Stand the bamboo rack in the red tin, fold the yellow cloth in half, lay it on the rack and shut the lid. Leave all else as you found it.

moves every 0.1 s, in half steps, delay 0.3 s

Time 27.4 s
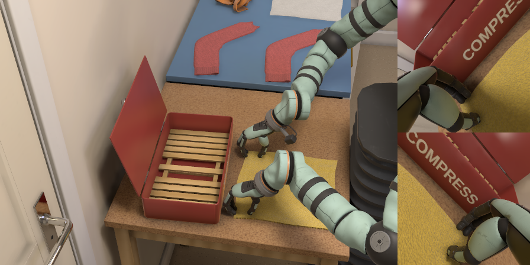C541 R529761528497600501402497520026t512520604i518558605m503559605e588710589 L518760477497600500598503481025t512479604i518442605m503441605e583710410

Rt501500500i500496500m500495500 Li500506500m500506500
Ri500494500m500495500 Li500506500m500506500
Ri500494500m500495500 Li500507500m500506500
Ri500494500m500494500 Li500507500m500506500
Ri500492499m500494499 Li500508499m500506499
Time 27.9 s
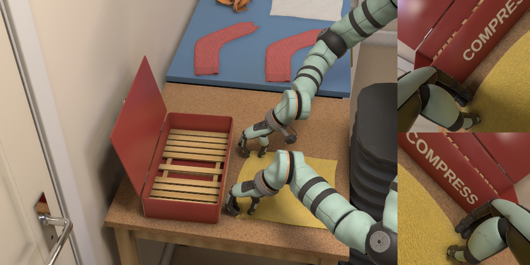C541 R529760528497600501402497520019t512520604i518552606m503552606e588711589 L518760477497600500598503481017t512480605i518450606m503449606e583710410

Ri500492499m500494499 Li500508498m500507499
Ri500492498m500494499 Li500507498m500507499
Ri499493498m500495500 Lm500506500
Ri499494498m500495500 Lt501495500m500501500
Rm500495500 Lt502483496i498508496m500504497
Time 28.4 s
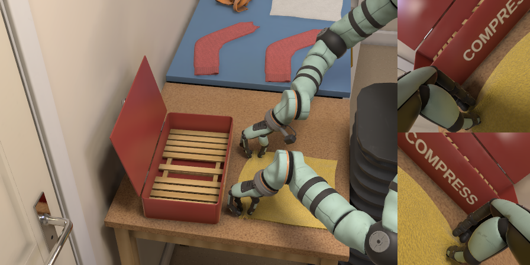C541 R528760528497600501402497520012t512519604i518544606m503545605e588711589 L518760477497600500598503481008t512480605i518460605m503457605e583710410

Rt501508499m500498499 Lt504471490i497515492m501508495
R503502501t502521495i499491496m501495497 L502500499t505464485i497519489m501510494
R511486499t504532488i498484491m501491494e501498506 L508484498t505467485
R517468499t504532486i497483490m501491494e502500510 L514468498t505467485m500508496
R519460498t504531486i496482489m500490495 L518460496t505466484m500509495
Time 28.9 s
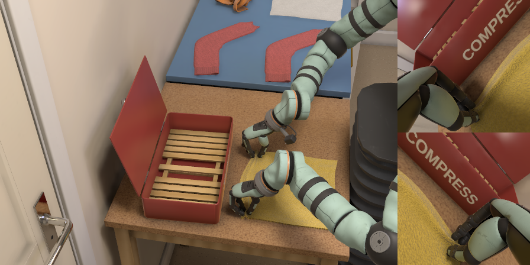C541 R529761528497600501402497520002t512523604i518537604m503540605e588711589 L519760477497600500598503481000t512476604i517464603m504462603e583710409

R519464498i497481489 L521464497
R513476499 L513476499t505465484m500509495
Rt504531486i496480488m501490495
Rt504532485 L501498502
Lm501510495
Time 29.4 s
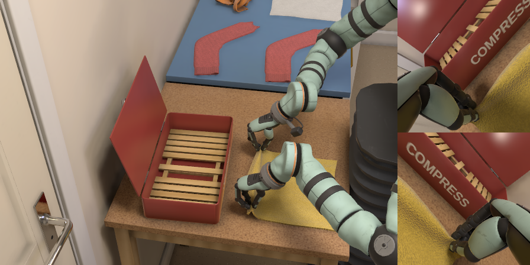C541 R533753527497600501402497520000t512526604i518539604m504537604e589711590 L522753476497600501598504481000t512476605i518464603m504463604e584709406

hold
Rt504532485
hold
hold
hold
